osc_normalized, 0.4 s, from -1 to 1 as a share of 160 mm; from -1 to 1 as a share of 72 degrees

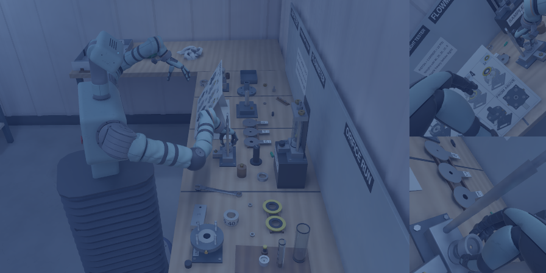R 551 40 76, 0 0 -100, 100 -1 0, 28, tips 14 18 104, 21 58 106, 6 59 105. L 399 347 307, 0 0 -100, -94 34 0, 81, tips 13 10 103, 18 -89 104, 3 -90 105. Base. Camera 51 -1377 1148, 22 80 -56, 96 -29 -4

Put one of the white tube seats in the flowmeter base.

[0.002, -0.001, -0.090, 0.000, 0.000, 0.000, 0.66, 0.000, 0.000, 0.000, 0.000, 0.000, 0.000, 0.000, 0.000, 0.000, 0.000, 0.000, 0.000, 0.000, 0.000, 0.000, -1.00, 0.000, 0.000, 0.000, 0.000, 0.000, 0.000, 0.000, 0.000, 0.000, 0.000, 0.000, 0.000]
